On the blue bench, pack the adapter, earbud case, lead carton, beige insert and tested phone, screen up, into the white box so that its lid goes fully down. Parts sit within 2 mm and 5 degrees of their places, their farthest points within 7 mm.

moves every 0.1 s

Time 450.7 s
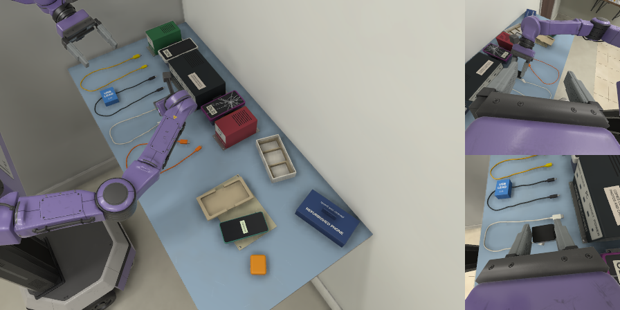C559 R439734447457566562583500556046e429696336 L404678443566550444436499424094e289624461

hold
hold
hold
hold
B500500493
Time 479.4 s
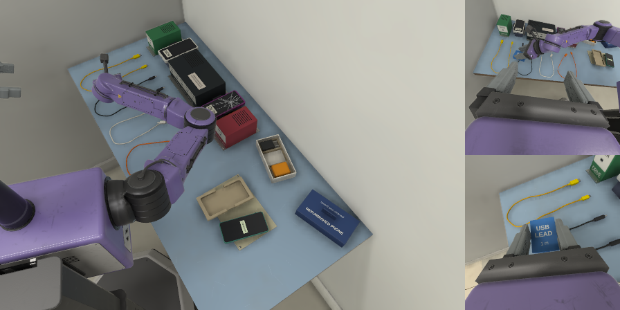C559 R388735477475561575595500532051e477702398 L349678419576550542548499412094e291623318

R536462518500522500500
R536462517500522500500
R534465516500521500500
R529469514500519499500
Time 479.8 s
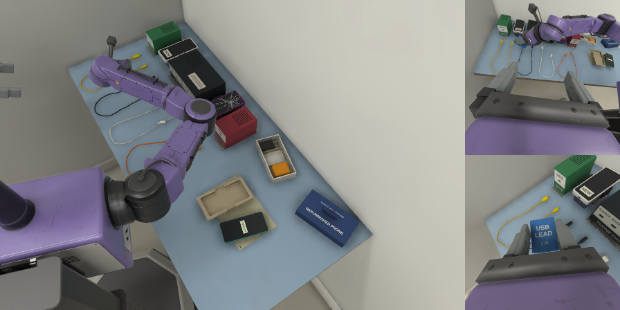C559 R401721483496561579600501505051e477695399 L349678419576550542548499412094e291623318

R522477510500514499500
R514485506500509500500
R507493503
R503497501500502500500
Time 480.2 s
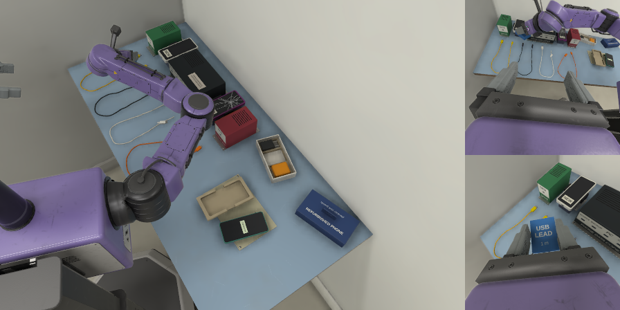C559 R407715486507561579600501491051e476690400 L349678419576550542548499412094e291623318

hold
hold
hold
B498500497
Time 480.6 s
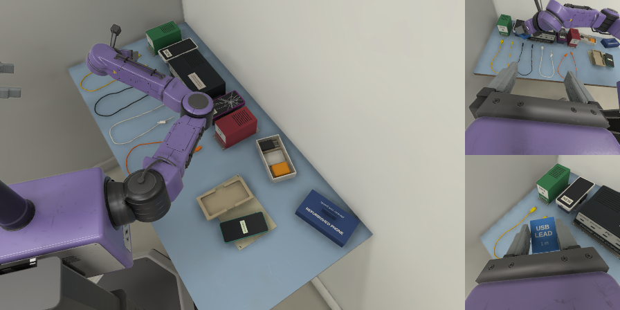C559 R408714486508561579600500490051e476690400 L349678419576550542548499412094e291623318

B494500487
B487500473
R502499499 B480501460
R503498498 L503498498 B473501448
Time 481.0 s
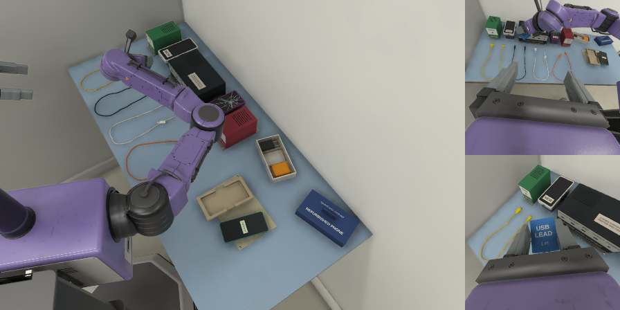C559 R426715478515562577598500481051e484690390 L362678417580550534540499408094e294623321

R503498498 L503498498 B468502439
B465502432
R501499499 L501500499 B463502427
B462503425
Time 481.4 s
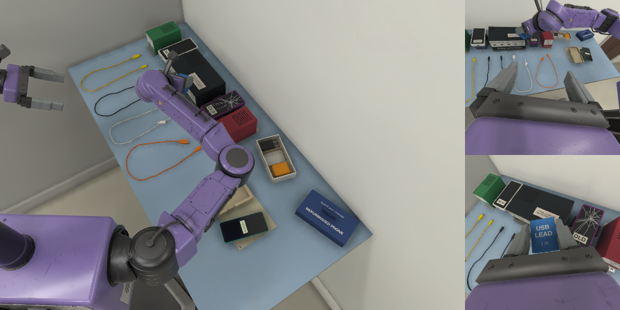C559 R464715453530561573592500462051e502690356 L389678406585550517521499402094e302623326

B462503424
B464502428
B467502436
B471502443
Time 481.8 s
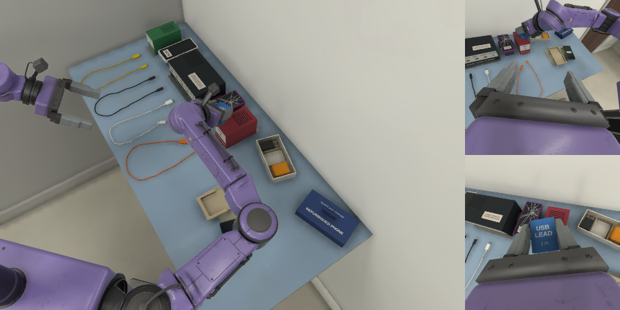C559 R496714420544561565582501443051e513690317 L413678390587550500500499400094e312623330

B477501454
R499501501 L499500501 B483501468
R498501502 L498500502 B490500481
hold
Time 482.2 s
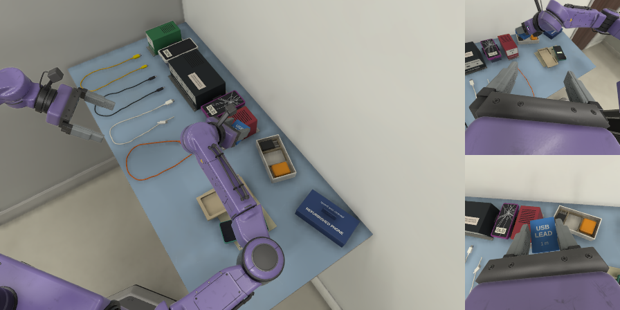C559 R506714405550561562578501437051e515690297 L421677382586550493492499400094e316623331

R498500503 L498501502
hold
hold
hold
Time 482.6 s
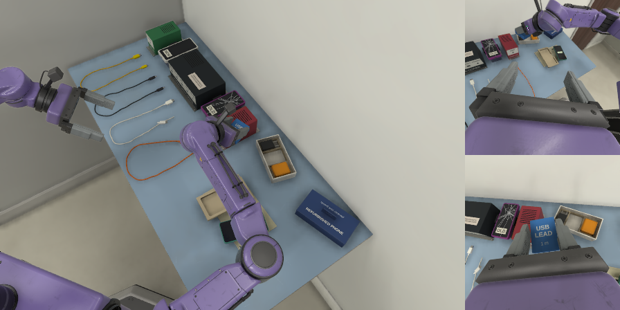C559 R506715406550561561578500437051e515690298 L420678383586550492492499400094e316623331

L500499499
hold
hold
hold
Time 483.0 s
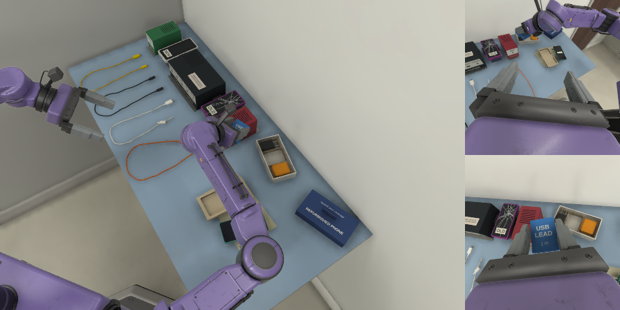C559 R506714406550561561577500437051e515690297 L421678383586550492492499400094e316623331

hold
R504502499500502500500
R508506499500505500500
R516514497500510500500
R524520496500514500500
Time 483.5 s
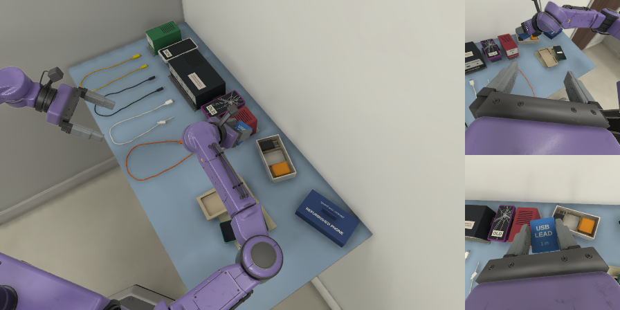C559 R509717406553561558573500432051e515690298 L421678383586550492492499400094e316623331

R531526495500518500500
R535529494500520500500
R536531493500522500500
R537530493500522500500
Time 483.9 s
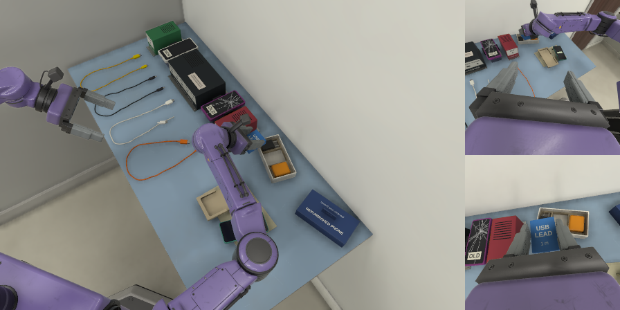C559 R521727403566562543554500416051e512693300 L421678383586550492492499400094e316623331

R534528493500520499500
R529524494500518499500
R521518495500513500500
R513512497500509500500
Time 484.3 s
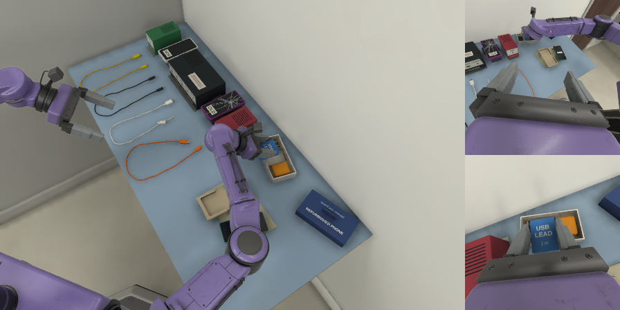C559 R532737401574561526533500406051e508695305 L421678383586550492492499400094e316623331

R507506498
hold
hold
hold
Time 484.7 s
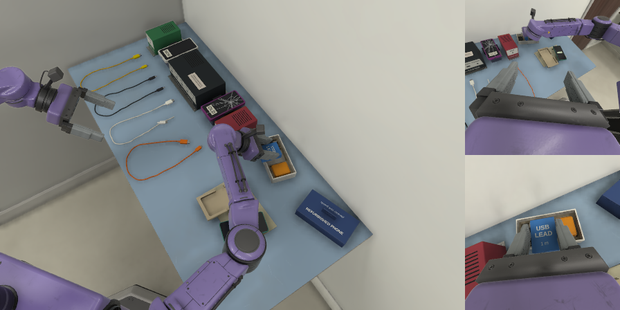C559 R534738401575561524530500405051e507696305 L421678383586550492492499400094e316623331

R502501501
R505503501
R509507503
R513510504
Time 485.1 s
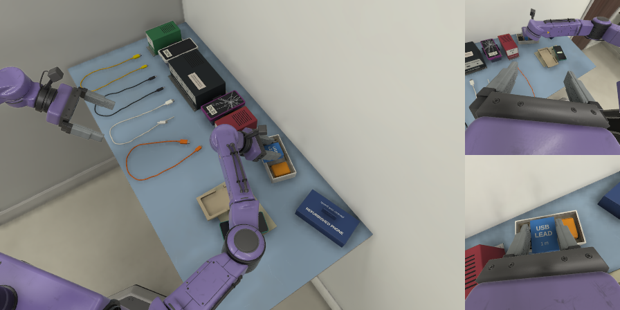C559 R537740401575561524530500405051e507697306 L421678383586550492492499400094e316623331

R513512504
R510513503
R505512502
R502511501
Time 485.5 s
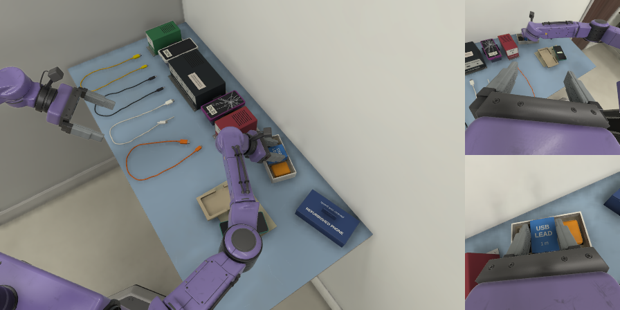C559 R540745402575561524530500405051e505699307 L421678383586550492492499400094e316623331

R500507500
R500505500
hold
R500501500
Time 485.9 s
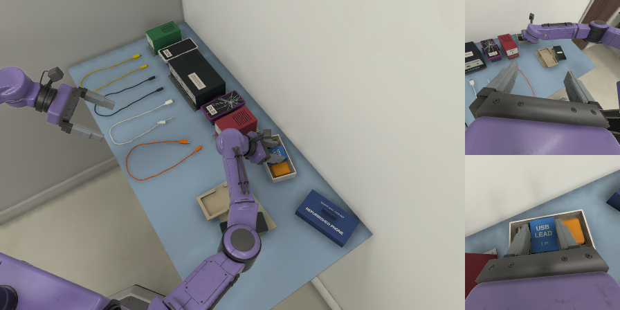C559 R540747402575561524530500405051e504700307 L421678383586550492492499400094e316623331

hold
hold
R500500499500500501509
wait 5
R500498500
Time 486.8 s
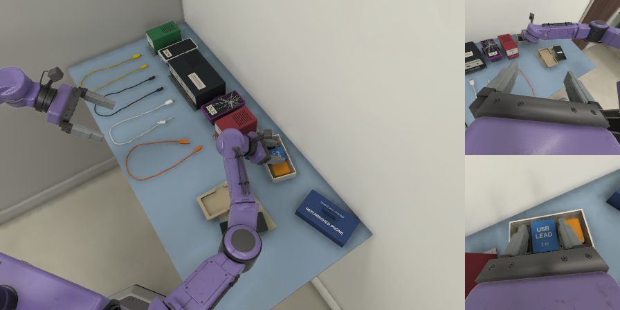C559 R540747402575562524530500405060e505700306 L421678383586550492492499400094e316623331

R500495500
R498490498500500500533
R495485495500499500500e508497494
R488483489500498500500
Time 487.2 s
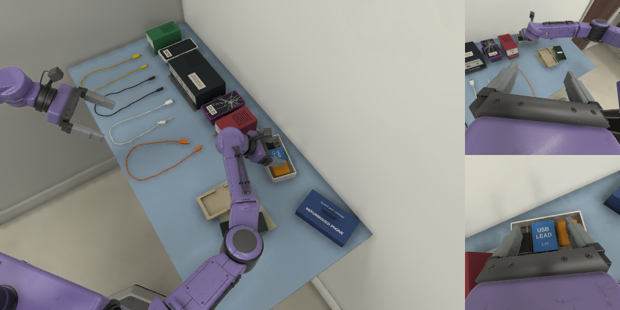C559 R539744402575562524530500405093e506699306 L421678383586550492492499400094e316623331

R479485480499497500500
R469489470499496501500
R461493462499495502500
R455497457499495502500
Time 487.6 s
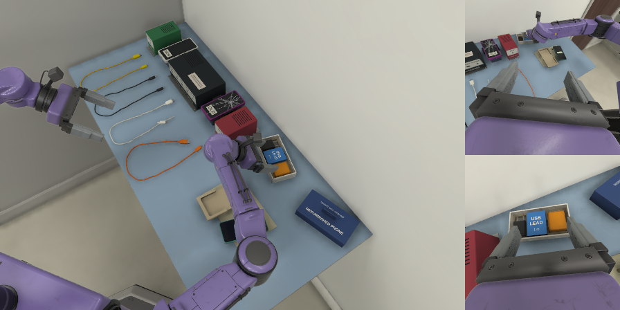C559 R529739392573563528535500406093e514696297 L421678383586550492492499400094e316623331

R454499455499495502500
R453499455499495502500
R454499455498495502500e511495483
R456499458498495502500
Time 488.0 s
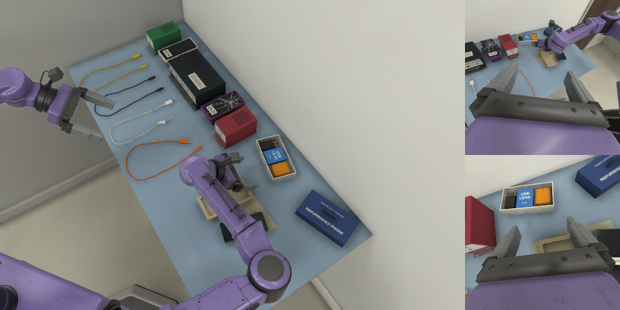C559 R511738376569564533542501409093e520693289 L421678383586550492492499400094e316623331

R460499461498495502500
R467499469499496501500
R477500478
R487500487
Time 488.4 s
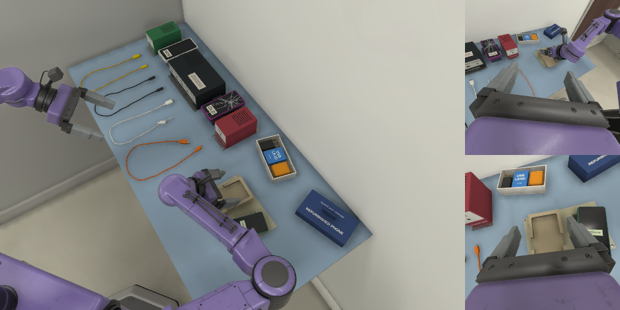C559 R499737364567566536547500412093e522692286 L421678383586550492492499400094e316623331

R494500494
hold
hold
hold
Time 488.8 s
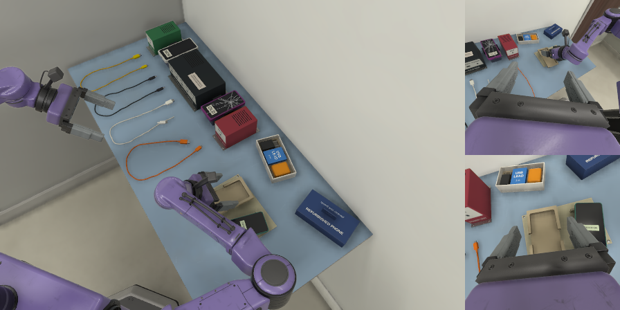C559 R497737362567566535547500412093e522691286 L421678383586550492492499400094e316623331

R502504502
R505508504
R510514506500499500500
R514519508
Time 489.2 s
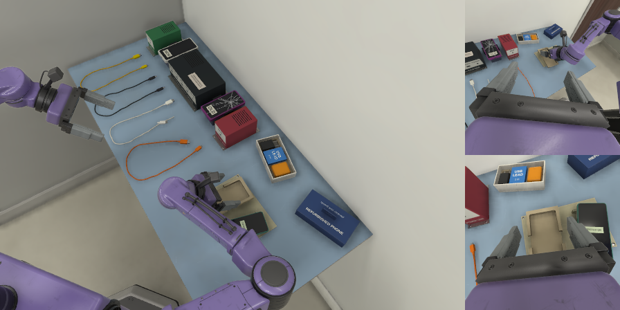C559 R499741364566566536547500412093e522692286 L420678383586550492492499400094e316623331

R512521507
R508519505
R503513502
R501509500
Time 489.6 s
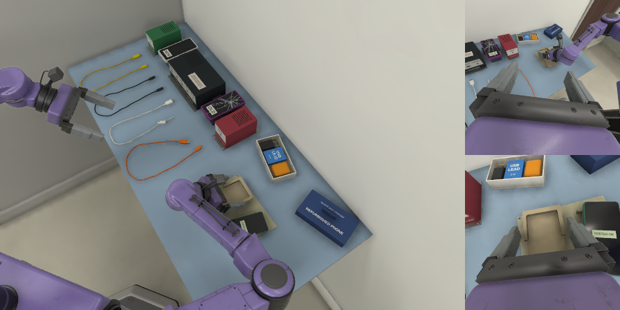C559 R502748366566566536548500412093e522696285 L421678383586550492492499400094e316623331

hold
hold
hold
R500500500500500500497
R500500500500500500496
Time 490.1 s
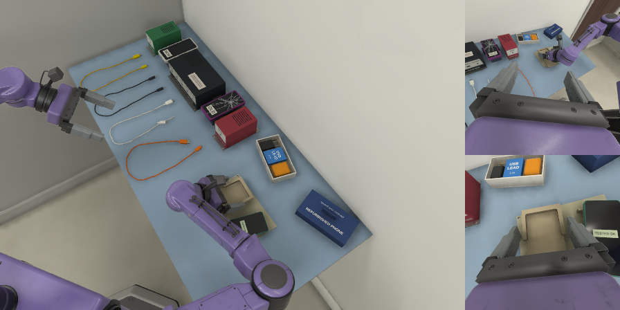C559 R502748365566566536548500412091e522697285 L421678383586550492492499400094e316623331

hold
R500500500500500500497
hold
R500500500500500500497
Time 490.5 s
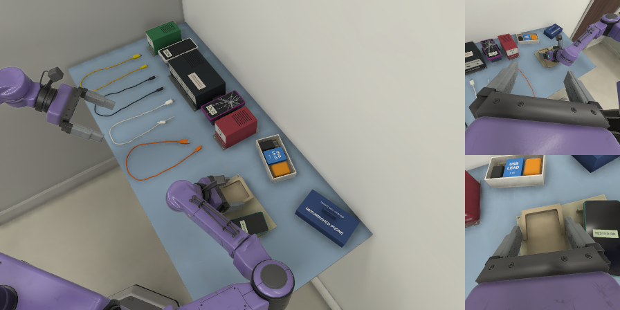C559 R502748366566566536548500412086e522697285 L421678383586550492492499400094e316623331

hold
R500499500500500500497
hold
hold
R500500500
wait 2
R500497500
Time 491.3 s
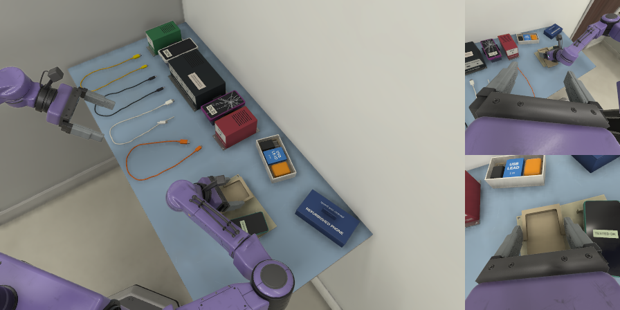C559 R502748366566566536548500412083e522697285 L421678383586550492492499400094e316623331

R500493500
R501488501500499500500
R502485502500497500500
R506484506500492500500
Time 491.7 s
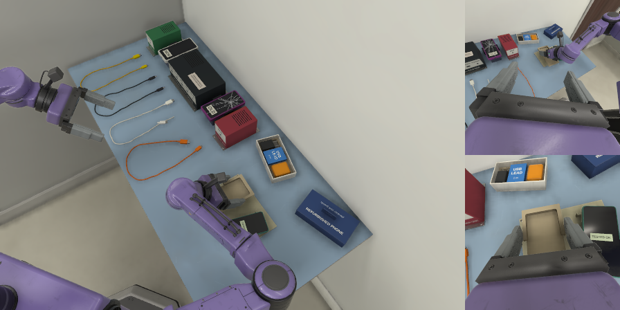C559 R503744366565566537550500413083e522695284 L421678383586550492492499400094e316623331

R509486510500488500500e507501483
R513491513500484500500
R514496515500481500500
R515498517500479500500
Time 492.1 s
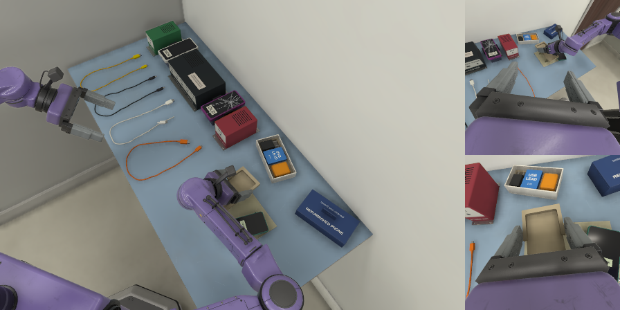C559 R508741371556566550567499426083e525695277 L421678383586550492492499400094e316623331

R515498517500478500500
R515498517500478501500
R516498517501478501500
R516499516501478500500
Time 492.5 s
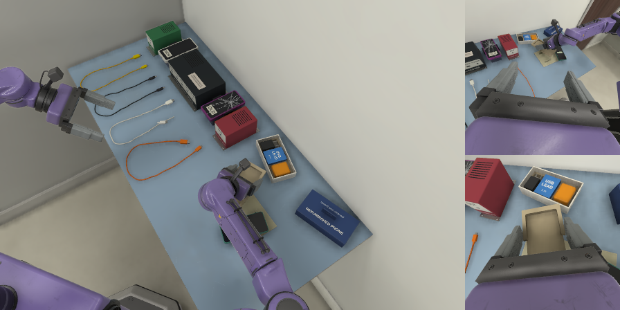C559 R513740378540566564585500447083e527694268 L421678383586550492492499400094e316623331

R515499516501478500500
R515499516500478500500
R515498516500478500500
R514498515500478500500
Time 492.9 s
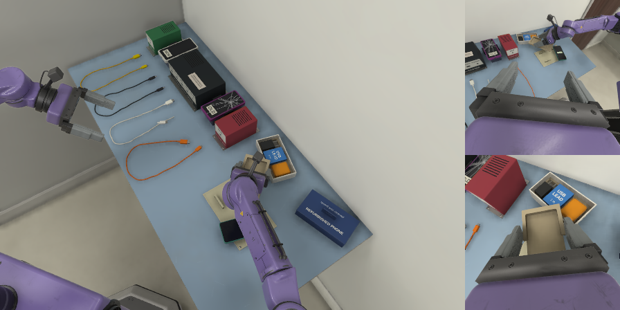C559 R519740383520566572596500473083e528693263 L421678383586550492492499400094e316623331

R515498515500478500500
R515498515500478501500
R515498515501479501500
R514498514501479500500e498504510
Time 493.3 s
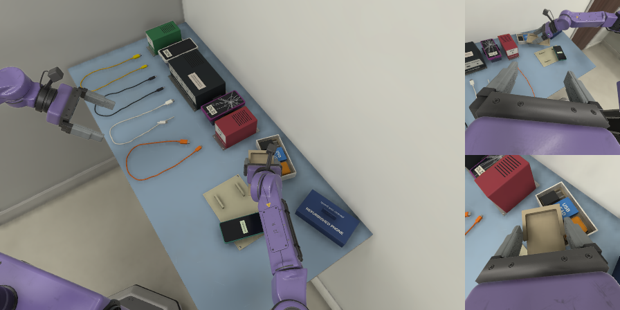C559 R525739389499566575600500501083e529692264 L421678383586550492492499400094e316623331

R514498513501479500500
R512498512500480500500
R511498510500483500500
R507499508501487500500
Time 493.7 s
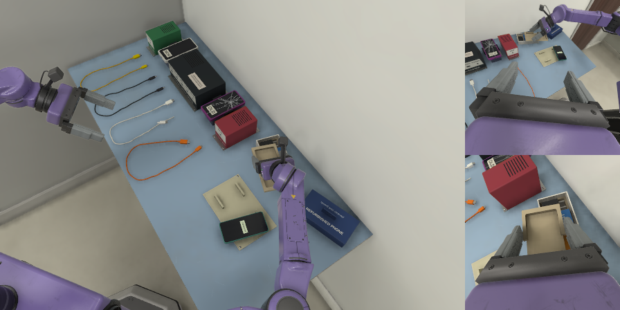C559 R530739393481566573597501524082e527694270 L421678383586550492492499400094e316623331

R504499505501491500500
hold
hold
R500499500
hold
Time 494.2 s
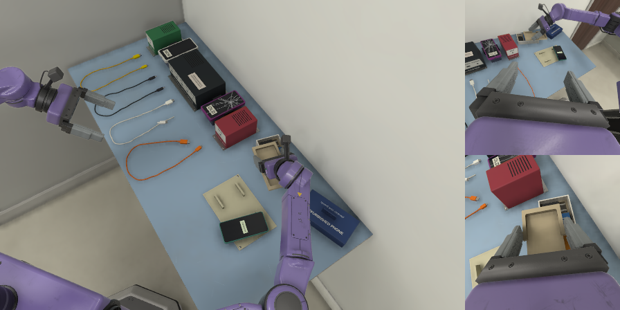C559 R530738394477566572595500530082e526695273 L421678383586550492492499400094e316623331

hold
R501501503
R502502507
R505504514
R507505520
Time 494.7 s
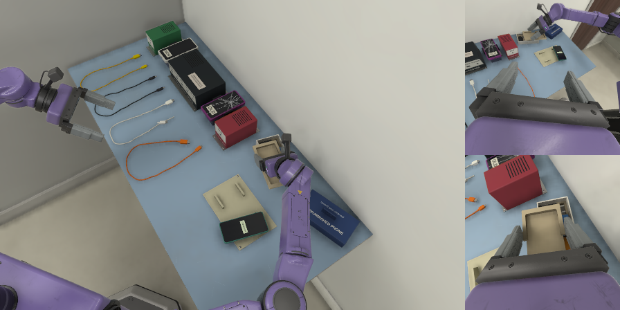C559 R531739397477566572595500530082e525695276 L421678383586550492492499400094e316623331

R509506525
R509507526
R507508523
R505509517500500499500
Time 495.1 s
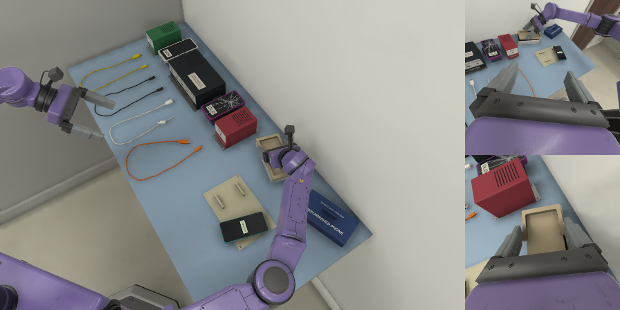C559 R534742406477566572595501530082e520697287 L421678383586550492492499400094e316623331

R503509509
R502508504
R501507501
R501505500
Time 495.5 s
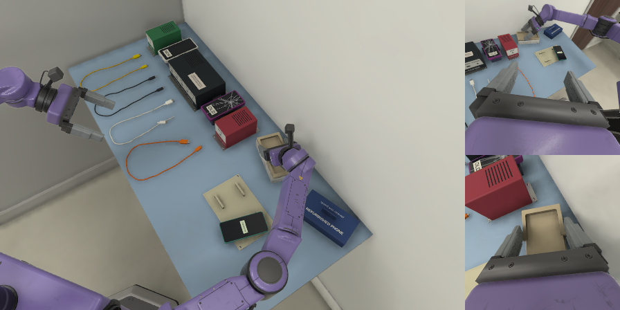C559 R535745408477566572595500530082e518698291 L421678383586550492492499400094e316623331

hold
hold
hold
R500499500500500500511
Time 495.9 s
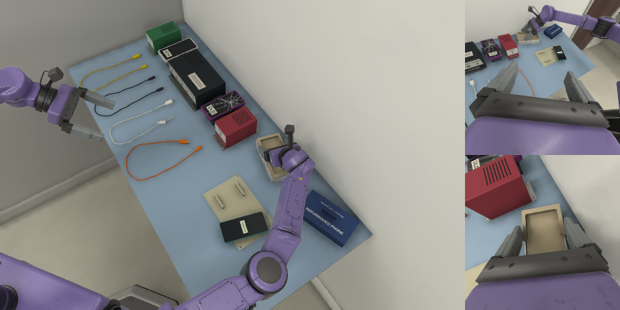C559 R535746408477566572595500530082e518698291 L421678383586550492492499400094e316623331

hold
hold
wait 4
R500498500
R500494500
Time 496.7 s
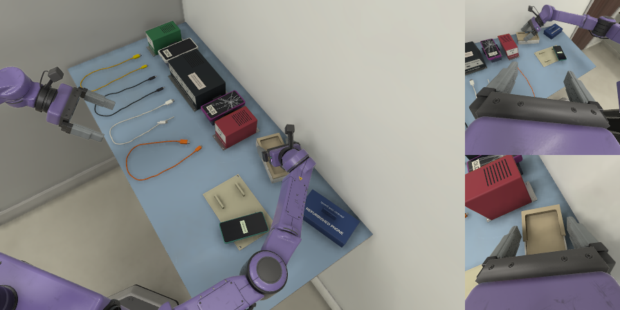C559 R535745408477566572595500530093e518698291 L421678383586550492492499400094e316623331

R499488498
R498484496499502500497
R497483492499506500500
R495484486500510500497
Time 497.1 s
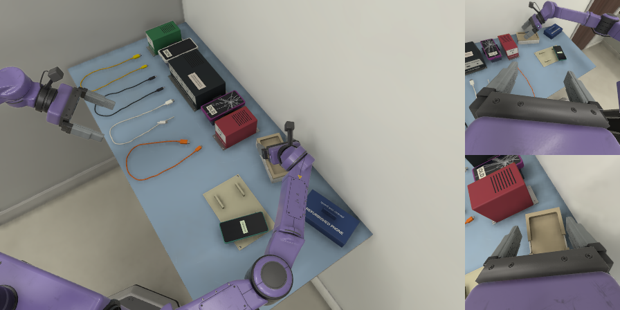C559 R535740407481566572597500526088e520696288 L421678383586550492492499400094e316623331

R492490479500514500500
R489495473500517500500
R487499470500520500500
R486500469500521501500
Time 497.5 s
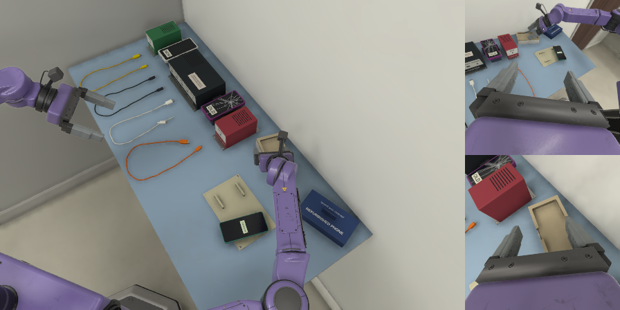C559 R531738397498566575600499503087e527692274 L421678383586550492491499400094e316623331

R486501469500521501500
R486500469500521501500
R487500468499521501500e504500477
R487500468499521501500
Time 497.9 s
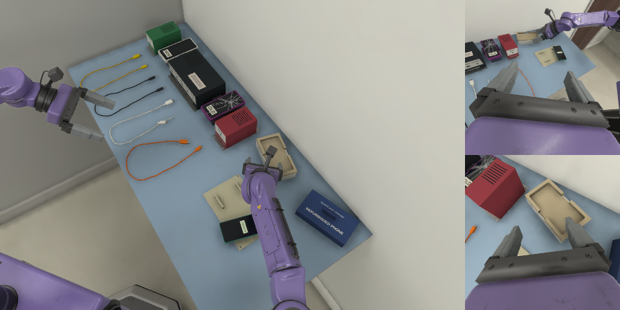C559 R526738385518566573597500477087e529689264 L421678383586550492492499400094e316623331

R488500468499522500500
R488500468500522500500
R488500468500522500500
R488501467500522500500
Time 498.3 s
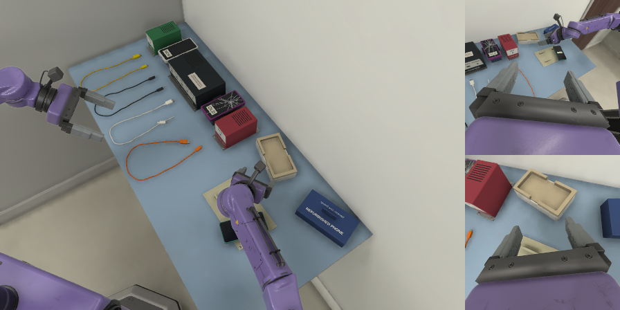C559 R521738373537566565587500451087e529689259 L421678383586550492492499400094e316624331

R487500467499522500500
R487501466499522500500
R487501466499522500500
R486502465499522501500
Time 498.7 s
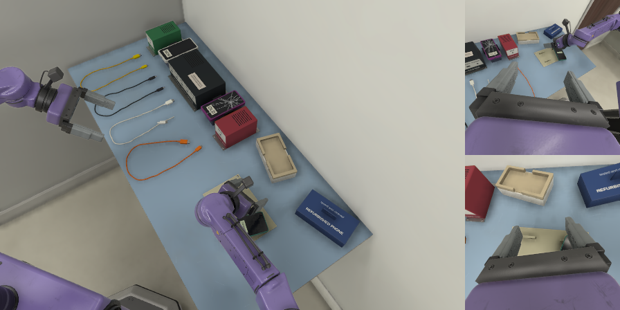C559 R516738360553566553571500429087e529689259 L421678383586550492492499400094e316624331

R486501465499522501500
R486501465499522500500e499503512
R486501465499522500500
R486502466498521500500
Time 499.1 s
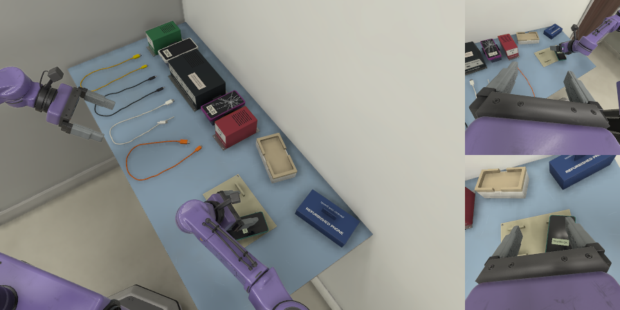C559 R510738347565566537549501413087e529689263 L421678383586550492492499400094e316623331

R487501469498520500500
R488501473499517500500
R491501480499513501500
R494501486499509501500
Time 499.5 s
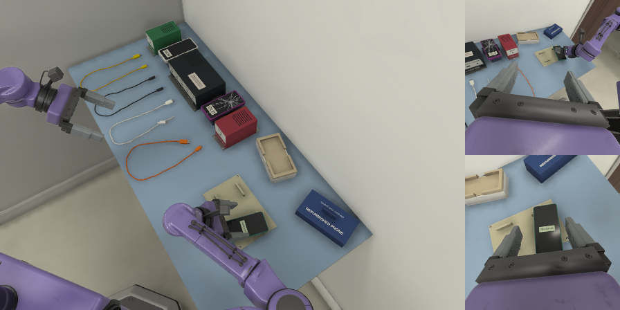C559 R506738338571567523531501405087e528688268 L421678383586550492492499400094e316623331

hold
hold
hold
R503503500
